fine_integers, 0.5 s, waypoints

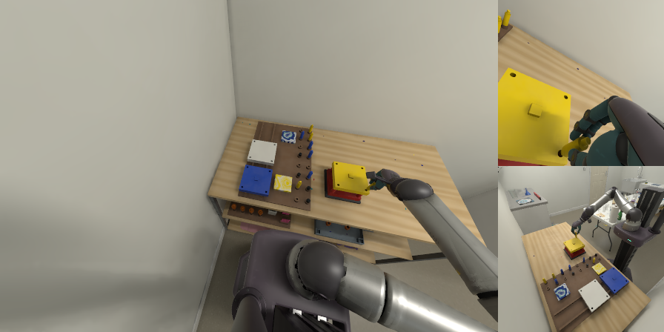R 439 -288 160, 9 -3 -99, 94 -32 10, 10, tips 15 34 124, 24 57 125, 6 59 126, -10 42 56, -22 41 51. Base. Camera 10 166 800, 54 12 -83, 21 -98 0
43873,-28772,16001,24892,17753,867,958,1535,3378,12432,2384,5737,12540,582,5936,12556,-1005,4239,5623,-2169,4136,5144,0,0,0

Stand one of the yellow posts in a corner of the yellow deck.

43866,-28552,15647,24887,17754,866,0,1624,4601,12040,2265,5229,12356,568,5308,12277,-1000,4245,5601,-2123,4112,5200,5,4,0
